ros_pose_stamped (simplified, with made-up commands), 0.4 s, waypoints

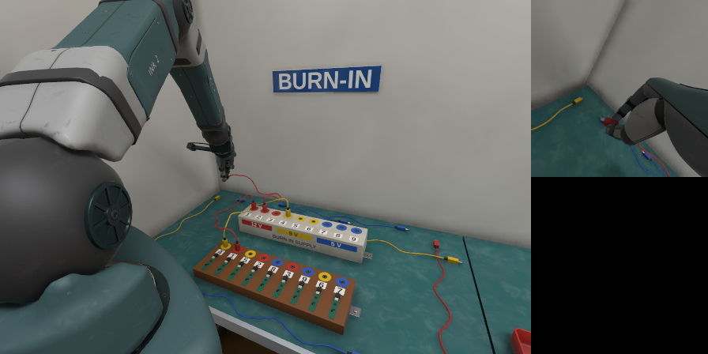R 557 475 156, -1 18 -98, 85 51 9, 1, tips 16 36 124, 16 58 126, 7 45 63. Base. Camera 62 -236 508, 64 66 -39, 70 -71 -6
pose: {position: {x: 0.5571, y: 0.4746, z: 0.1562}, orientation: {x: -0.488, y: -0.868, z: -0.078, w: 0.048}}
gripper: {position: 0.0008}
thumb: {thumb_x: 0.0164, thumb_y: 0.0360, thumb_z: 0.1239}
index: {index_x: 0.0159, index_y: 0.0584, index_z: 0.1260}
middle: {middle_x: 0.0067, middle_y: 0.0452, middle_z: 0.0634}
base: {forward: 0.0000, left: 0.0000, turn_left: 0.000}

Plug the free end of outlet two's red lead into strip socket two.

pose: {position: {x: 0.5394, y: 0.4347, z: 0.2169}, orientation: {x: -0.411, y: -0.910, z: -0.051, w: -0.028}}
gripper: {position: 0.0000}
thumb: {thumb_x: 0.0182, thumb_y: 0.0540, thumb_z: 0.1169}
index: {index_x: 0.0187, index_y: 0.0389, index_z: 0.1187}
base: {forward: 0.0000, left: 0.0000, turn_left: 0.001}
